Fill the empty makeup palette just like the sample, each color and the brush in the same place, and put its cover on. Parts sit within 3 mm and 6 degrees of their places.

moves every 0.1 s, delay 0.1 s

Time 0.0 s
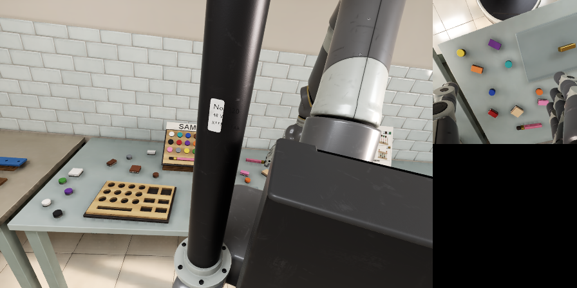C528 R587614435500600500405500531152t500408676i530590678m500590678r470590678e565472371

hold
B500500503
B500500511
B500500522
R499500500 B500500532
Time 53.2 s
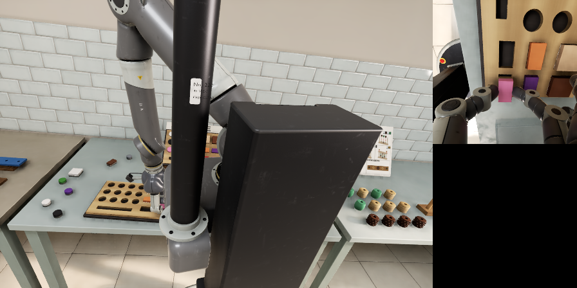C528 R462659412510599505500495600020t500478676i530610667m500522678r470610667e455493395

R500502500
hold
hold
hold
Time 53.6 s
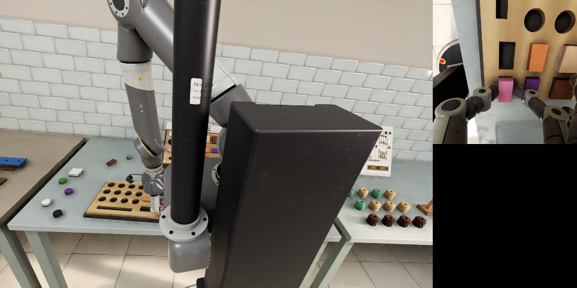C528 R462660412510599505500495600020t500478676i530610667m500522678r470610667e455493396

R500502501t500501500
Rm500499500
R500501501t500499500m500501500
Rt500498500m500502500
R500501500t500496500m500503500
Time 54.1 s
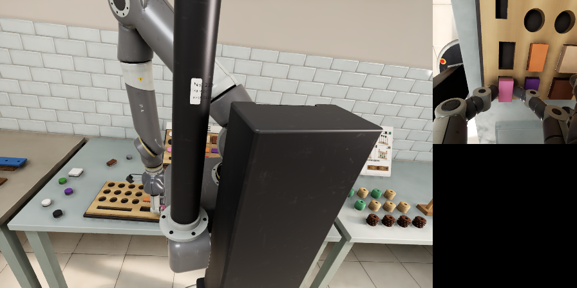C528 R462660412510599504500496600023t500478675i530610667m500524678r470610667e455493396

Rt500495500m500503500
hold
Rt500495501m500501500
hold
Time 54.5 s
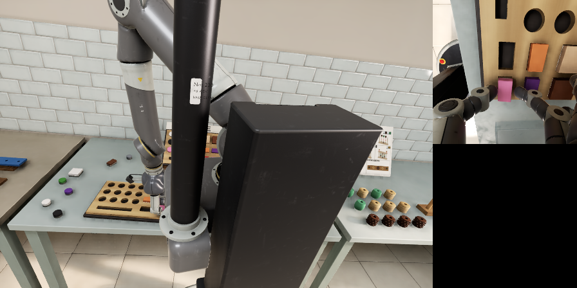C528 R462660412510599505500495600028t500475675i530610667m500526678r470610667e455493396

Rt500496501
Rt500496501
Rt500495501
hold
R500499501
R500491505
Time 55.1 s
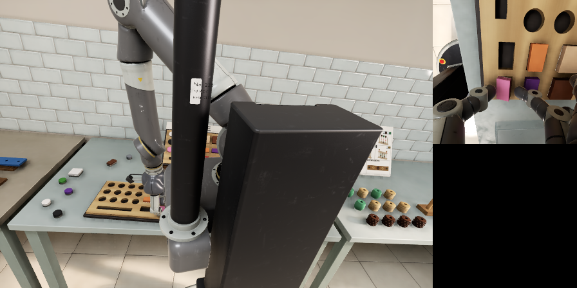C528 R462660412510599505500495600031t500472675i530610667m500526678r470610667e455493396

R501484511501499502500i500503498r500503498
R501487519500500505500t500501500i500508495r500508495
R502494527500500506500t500501500i500511493r500511493
R501499526500500506500i500509493r500509493
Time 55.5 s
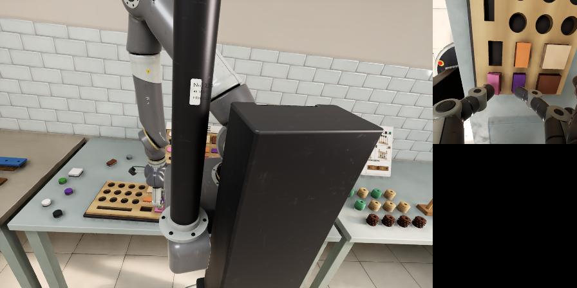C528 R462655420504600505500495600032t500471676i530618662m500526678r470618662e464488402

R500500516500500504500i500506495r500506495
R500502508500500502500
R500506502
R500508500i500501499r500501499
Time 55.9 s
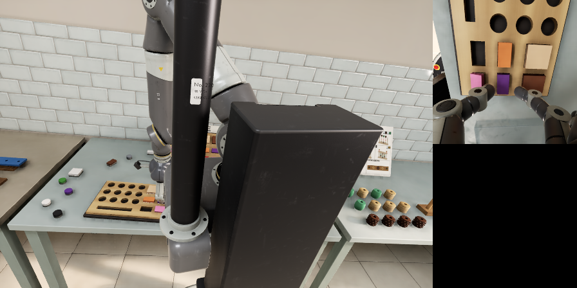C528 R462656424501600505500495600032t500471676i530624658m500526678r470624658e468489410

R500506499
R501503497
R501501496
R500500496
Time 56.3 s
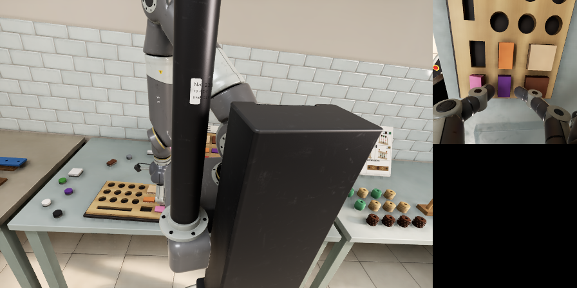C528 R463658423501600505500495600032t500471676i530624657m500526678r470624657e468491412

R500500497
R500497497
R500492499
R500491501
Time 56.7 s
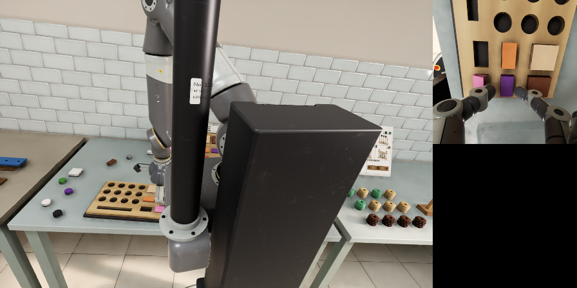C528 R462656422501600505500495600031t500472676i530624657m500526678r470624657e468489410

hold
hold
hold
hold
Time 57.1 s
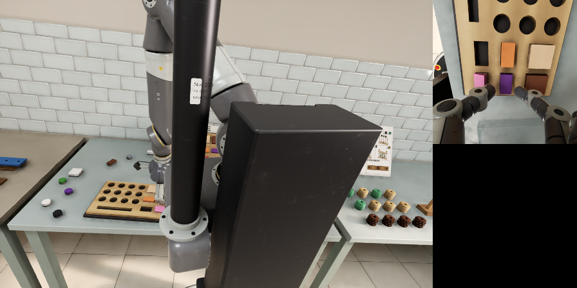C528 R462655423501600505500495600031t500472676i530624657m500526678r470624657e468488409

R508500503500501500500t500499500m500501500
R518500508500503500500
R533500515500506501500t500499500
R546500521500508501500t500499500
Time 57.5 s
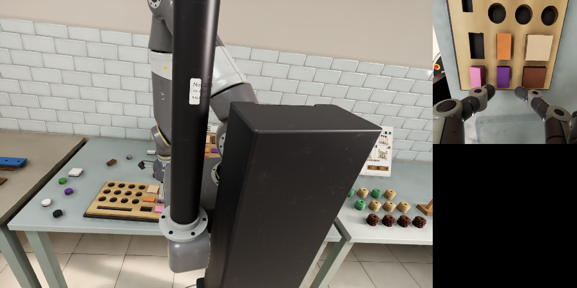C528 R470655426501600506505494600033t500471676i530624657m500527678r470624657e475488415

R552500524500509500500e547499537
R553500524500509500500e549500532
R554501523500509500500e549500526
R555501524500510500500e549501521
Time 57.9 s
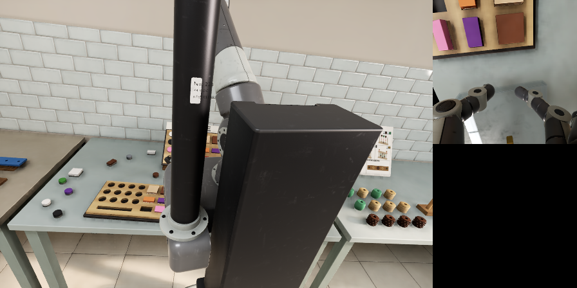C528 R494656436501600505518494598033t500470676i530624657m500527678r470624657e496488429

R555500525500510500500e548500516
R556500525500510500500e547501512
R555500525500510499500e544502509
R555500525500510499500e541502506
